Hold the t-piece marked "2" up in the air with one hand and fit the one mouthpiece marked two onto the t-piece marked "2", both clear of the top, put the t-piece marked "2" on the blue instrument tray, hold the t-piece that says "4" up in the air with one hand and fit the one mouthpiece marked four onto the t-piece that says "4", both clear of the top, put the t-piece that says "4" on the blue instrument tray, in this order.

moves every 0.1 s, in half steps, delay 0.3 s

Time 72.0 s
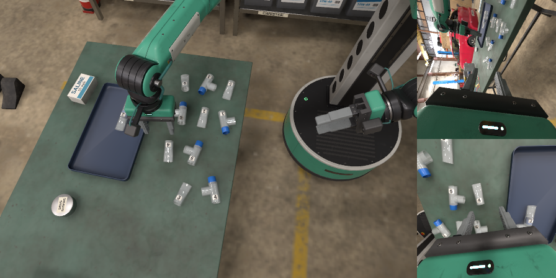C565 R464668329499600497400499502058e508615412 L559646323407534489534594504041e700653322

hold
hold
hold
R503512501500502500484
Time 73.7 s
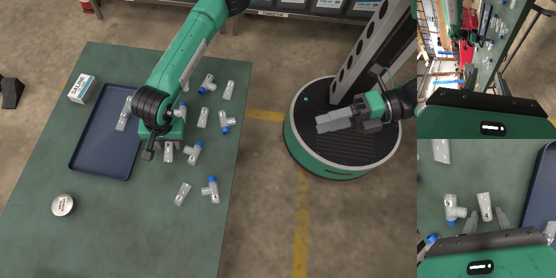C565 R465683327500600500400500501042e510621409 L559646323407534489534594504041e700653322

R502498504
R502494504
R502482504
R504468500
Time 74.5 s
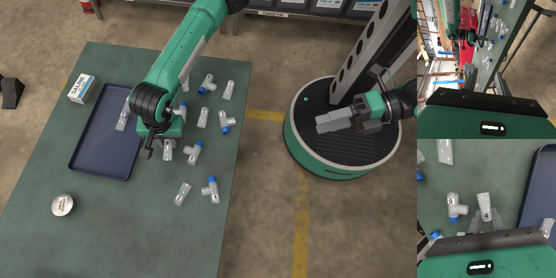C565 R467677327501600499400500498023e509618411 L559646323407534489534594504041e700653322

R622466491483426481500
R629470491482422479500
R633472491482420479500
R635470490482420479500
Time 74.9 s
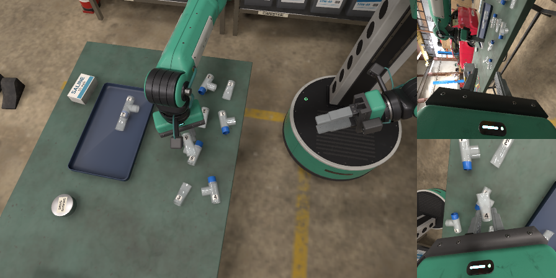C565 R490667325515599492414509450023e507614418 L559646323407534489534594504041e700653322

R634470493482418479500
R635470495482418477500
R628472495484422478500 L500496500
R618474495486428482500
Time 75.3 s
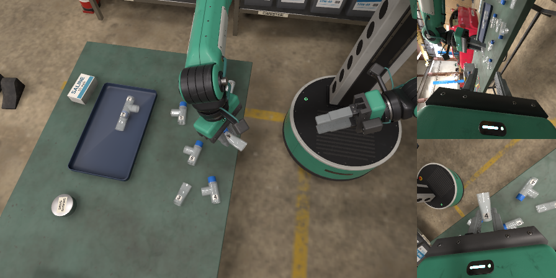C565 R515662323532595493453510412023e508614419 L559646323407534489534594504041e700653322

R590478496487444486500
R560484498491464489500
R531492502495482493500
R510496502
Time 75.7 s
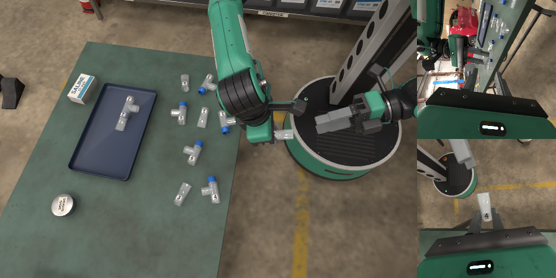C565 R539657321545589504504502400023e510621411 L559645323407534489534594504041e699652322

hold
hold
hold
L494502501
L480508500501498502500
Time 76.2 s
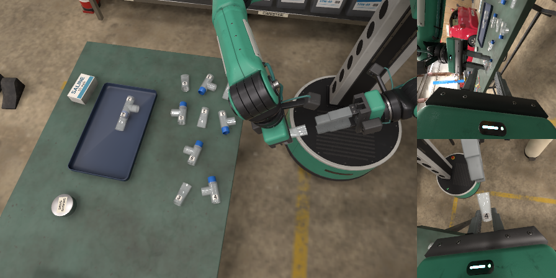C565 R543656321548588505512500401023e510622410 L559645323407534489534594504041e699652322

L467512499
L463514496
R503498501 L468510496
L480506498
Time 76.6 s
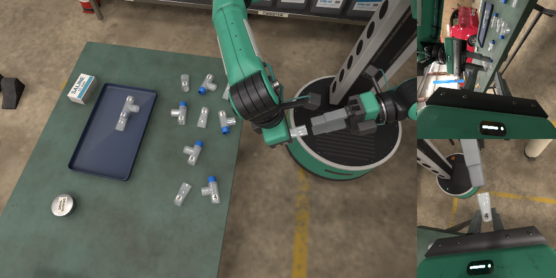C565 R543656321547588505512500401023e510622410 L554647322406533488533594505041e696653324

L492500501
hold
hold
L503498501500500500460
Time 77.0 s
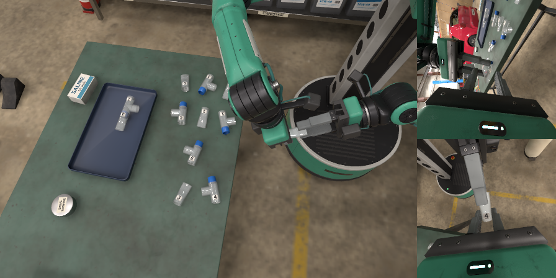C565 R543656321547588505512500401023e510622410 L549649322406533488533594504041e691652325

hold
hold
hold
hold
hold
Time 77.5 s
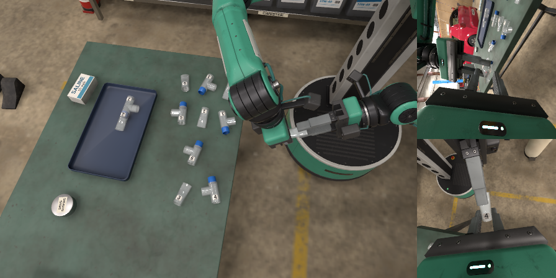C565 R543656321548588505512500401023e510622410 L549649322406533488533594505013e691652325

hold
hold
R503498501501500502535
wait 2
L503498501498500501500
hold
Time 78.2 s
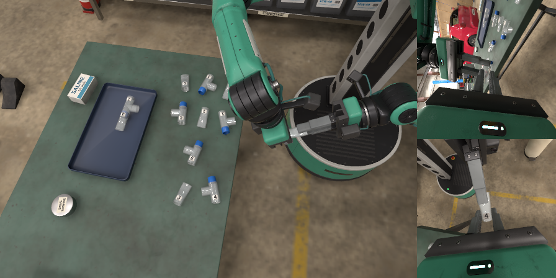C565 R543656321548588506512500401023e510622409 L549649322406533488533594505012e691652325

hold
hold
hold
R494498501501504502500
R481500497505512507500
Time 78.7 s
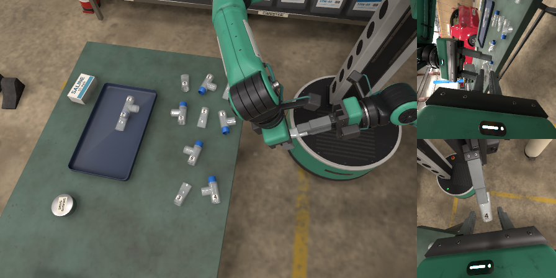C565 R543656321547588506512500401058e510622409 L549649321406533488533594504012e691652325

R462502488511526515500
R441508475517542523500
R429516461522556532500
R427522451526564535500
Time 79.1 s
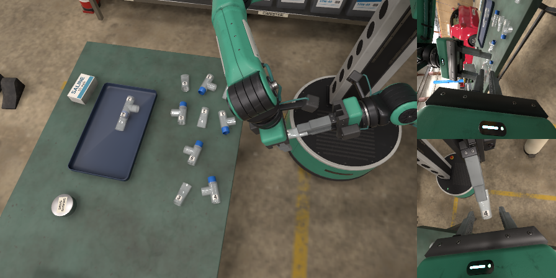C565 R538656320543590505501505400058e510621409 L549649321406533488533594504012e691652325

R425526443527568538500
R425528441528568540500e524496414
R427526442528568540500e528484408
R426522445526570541500 L503496503
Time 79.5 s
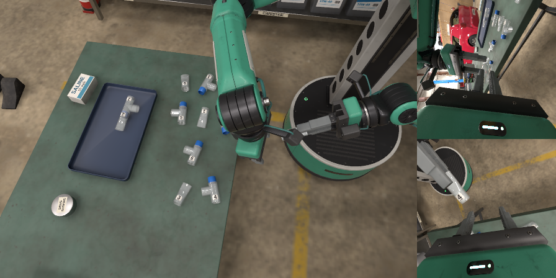C565 R524661311525597507460517410058e513622396 L549649321406533488533594504012e691652325

R429520446525568539500
R433520450525564537500
R445516458520554533500
R461510471515538526500
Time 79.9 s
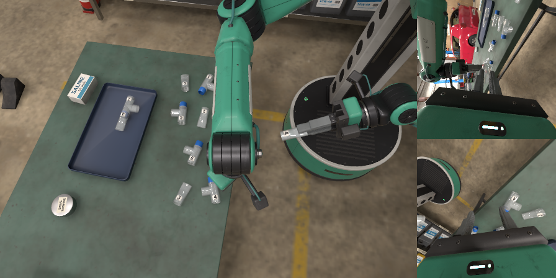C565 R507667298504598521417515447058e521619375 L549649321406533488533594504012e691652325

R478504483509522516500
R494500496503510507500
R501498502500502504500
hold
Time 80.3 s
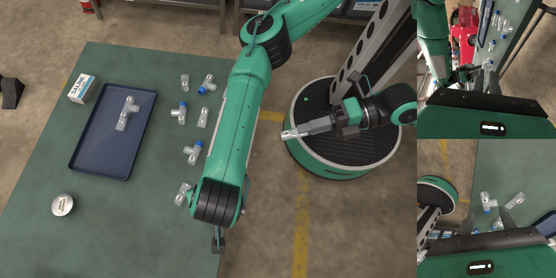C565 R496671290494593536402502481058e532615357 L549649321406533488533594504012e691652325

hold
L503498501
hold
hold
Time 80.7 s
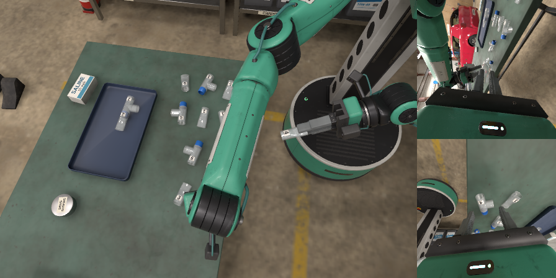C565 R495671289493593537401499483058e532615357 L549649321406533488533594504012e691652325

hold
hold
R504496505
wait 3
R502510510
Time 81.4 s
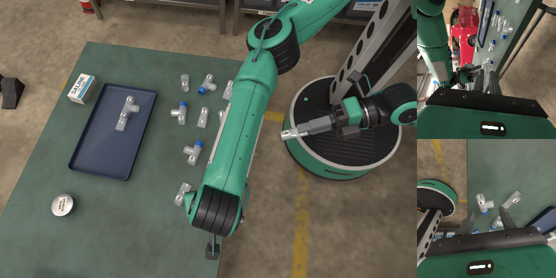C565 R495671290493593537401499483058e532615357 L549649322406533488533594504012e691652325

R503526516499498498500
R501538522
R501544522
R502536519
R502524514
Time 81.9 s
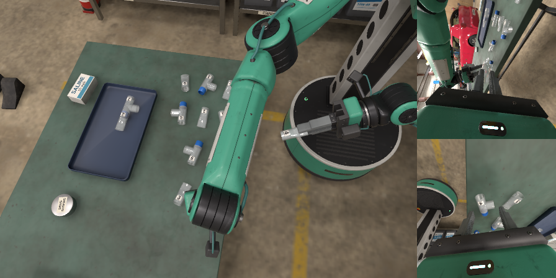C565 R495675292493593537402500482058e531618360 L549649322406533488533594504012e691652325

hold
R503500503
hold
hold
